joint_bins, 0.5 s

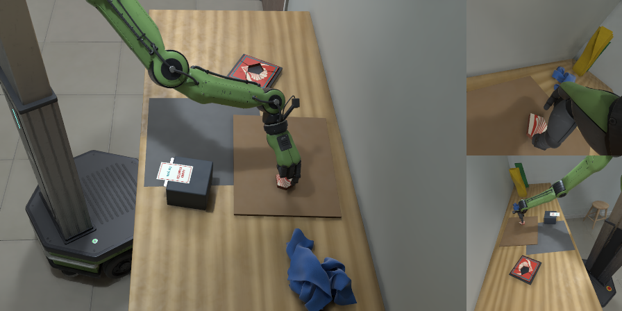R joints 16 41 48 -64 88, 401 -643 54, 4 -4 -100, -16 -99 3, 36, tips 15 12 124, 15 82 125, 6 43 74, -10 40 66. Torso joints 865. Base. Camera -287 -1296 1231, 39 51 -77, 84 -55 6

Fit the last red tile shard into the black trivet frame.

131 124 108 150 130 94 128 128 128 128 128 128 128 128 128 128 128 128 128 128 128 128
